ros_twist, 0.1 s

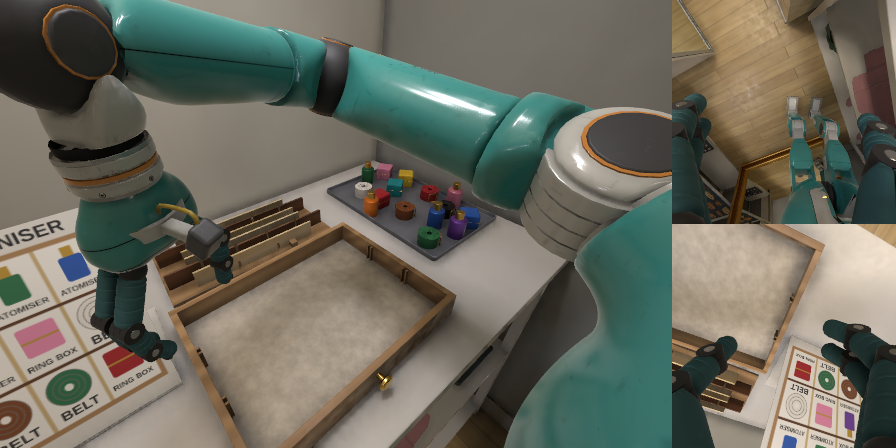R 397 -283 1076, -3 -4 -100, 56 83 -4, 75, tips 0 -51 146, 12 41 147, -12 41 147. L 466 201 1055, 0 0 -100, 0 -100 0, 126, tips 0 75 145, 12 -74 147, -12 -74 147. Base. Camera 278 -55 1323, -12 -80 -58, -99 17 -2

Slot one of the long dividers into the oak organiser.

right_twist: {linear: {x: -0.001, y: -0.123, z: 0.026}, angular: {x: -0.07, y: 0.03, z: -0.73}}
right_gripper: {position: 0.056}
right_thumb: {thumb_x: 0.000, thumb_y: 0.027, thumb_z: 0.000}
right_index: {index_x: 0.000, index_y: -0.032, index_z: 0.000}
right_middle: {middle_x: 0.000, middle_y: -0.032, middle_z: 0.000}
left_twist: {linear: {x: 0.000, y: 0.000, z: 0.000}, angular: {x: 0.00, y: 0.00, z: 0.00}}
left_gripper: {position: 0.126}
left_thumb: {thumb_x: 0.000, thumb_y: 0.000, thumb_z: 0.000}
left_index: {index_x: 0.000, index_y: 0.000, index_z: 0.000}
left_middle: {middle_x: 0.000, middle_y: 0.000, middle_z: 0.000}
cmd_vel: {linear: {x: 0.000, y: 0.000}, angular: {z: 0.00}}
